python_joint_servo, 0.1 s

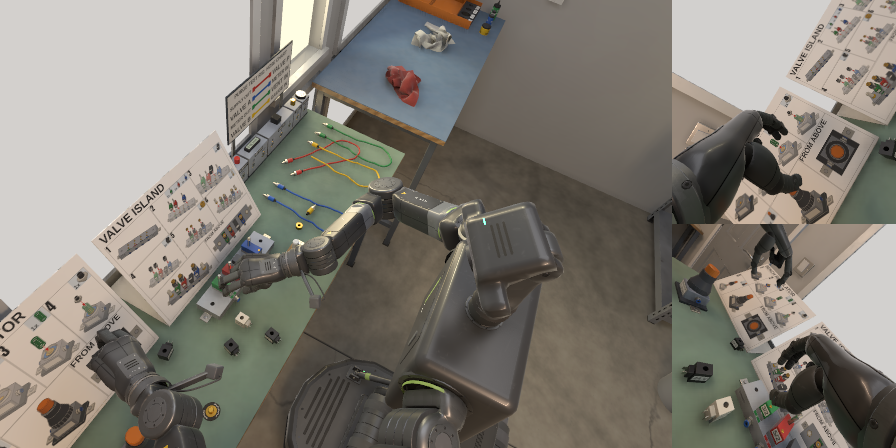R joints 57 29 -75 117 8 -54 48, 476 49 130, 47 23 -85, 60 62 50, 40, tips 15 19 124, 24 74 125, 6 74 125, -10 40 66, -22 40 60. L joints 118 73 -124 113 34 -28 48, 553 324 219, 52 9 -85, -79 44 -43, 65, tips 15 -7 124, 23 -87 125, 7 -86 125, -10 -40 66, -22 -39 59. Torso joints 289. Base. Camera 195 440 1065, 14 -59 -79, -88 -44 17
right.servo_j([0.999, 0.505, -1.305, 2.043, 0.147, -0.951, 0.839])
right.gripper.move(0.040)
right.move_thumb(0.015, 0.019, 0.124)
right.move_index(0.024, 0.074, 0.125)
right.move_middle(0.006, 0.074, 0.125)
right.move_ring(-0.010, 0.040, 0.066)
right.move_little(-0.022, 0.040, 0.060)
left.servo_j([2.056, 1.269, -2.171, 1.980, 0.585, -0.487, 0.844])
left.gripper.move(0.065)
left.move_thumb(0.015, -0.007, 0.124)
left.move_index(0.023, -0.087, 0.125)
left.move_middle(0.007, -0.086, 0.125)
left.move_ring(-0.010, -0.040, 0.066)
left.move_little(-0.022, -0.039, 0.059)
torso.move(0.289)
base.move(0.000, 0.000, 0.000)

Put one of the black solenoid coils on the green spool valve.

right.servo_j([1.176, 0.384, -1.442, 1.999, 0.317, -1.028, 0.632])
right.move_ring(-0.010, 0.041, 0.066)
right.move_little(-0.021, 0.040, 0.060)
left.servo_j([2.057, 1.269, -2.172, 1.980, 0.587, -0.487, 0.843])
left.move_index(0.024, -0.087, 0.125)
left.move_little(-0.021, -0.039, 0.059)
